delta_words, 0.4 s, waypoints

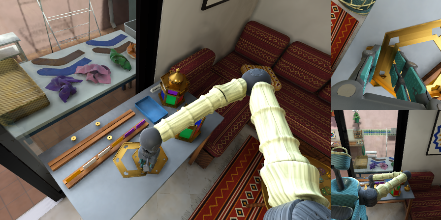R 24 825 339, 0 100 0, -93 0 38, 32. Base. Camera 948, 10 77 63, 99 -13 0

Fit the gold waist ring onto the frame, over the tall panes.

R right 103 up 61 away 89 cw 8 close 8 B500500500
